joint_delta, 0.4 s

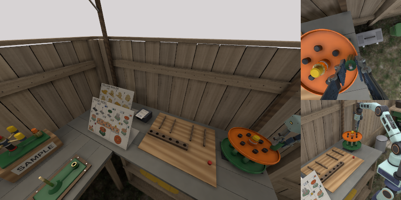R joints 16 50 4 53 -1 72 -28, 681 -158 223, 9 1 -100, 25 -97 1, 26. Torso joints 424. Base. Camera -11 191 728, 64 52 -57, 63 -77 0

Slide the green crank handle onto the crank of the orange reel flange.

R500500500500500500500516 B500500500
